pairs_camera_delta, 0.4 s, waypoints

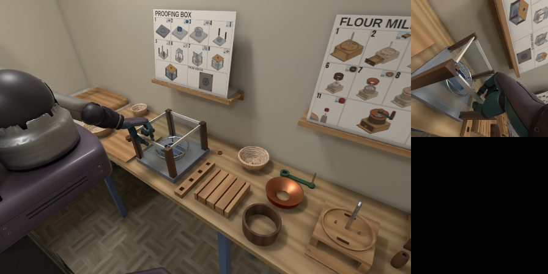R -231 15 908, 48 80 37, 63 -60 49, 5, tips 15 32 124, 16 61 126, 6 44 74, -10 40 66, -21 39 59. Base. Camera 702, -6 -81 -59

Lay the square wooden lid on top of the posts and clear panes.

position x=-2 y=-36 z=-27 grip=+1 thumb thumb_x=+0 thumb_y=+0 thumb_z=+0 index index_x=+0 index_y=+0 index_z=+0 middle middle_x=+0 middle_y=+0 middle_z=+0 ring ring_x=+0 ring_y=+0 ring_z=-1 little little_x=+0 little_y=+0 little_z=+0 | base forward=+0 left=+0 turn_left=+0.0
